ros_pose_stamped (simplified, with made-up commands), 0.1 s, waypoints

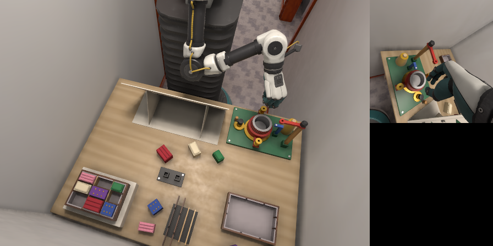R 341 -374 222, -12 2 -99, 64 -76 -9, 13, tips 15 32 124, 24 62 125, 6 59 125, -10 40 66, -21 39 60. Base. Camera 166 -903 953, -13 42 -90, 96 29 -1
pose: {position: {x: 0.3414, y: -0.3739, z: 0.2222}, orientation: {x: -0.938, y: -0.342, z: 0.051, w: 0.030}}
gripper: {position: 0.0134}
thumb: {thumb_x: 0.0152, thumb_y: 0.0319, thumb_z: 0.1240}
index: {index_x: 0.0235, index_y: 0.0618, index_z: 0.1253}
middle: {middle_x: 0.0061, middle_y: 0.0589, middle_z: 0.1251}
ring: {ring_x: -0.0098, ring_y: 0.0401, ring_z: 0.0660}
little: {little_x: -0.0213, little_y: 0.0389, little_z: 0.0598}
base: {forward: 0.0000, left: 0.0000, turn_left: 0.000}

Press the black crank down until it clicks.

pose: {position: {x: 0.3169, y: -0.3821, z: 0.1989}, orientation: {x: -0.972, y: -0.230, z: 0.035, w: 0.027}}
gripper: {position: 0.0045}
thumb: {thumb_x: 0.0152, thumb_y: 0.0349, thumb_z: 0.1240}
index: {index_x: 0.0235, index_y: 0.0551, index_z: 0.1253}
middle: {middle_x: 0.0061, middle_y: 0.0540, middle_z: 0.1251}
ring: {ring_x: -0.0099, ring_y: 0.0400, ring_z: 0.0660}
little: {little_x: -0.0214, little_y: 0.0397, little_z: 0.0598}
base: {forward: 0.0002, left: 0.0003, turn_left: 0.000}
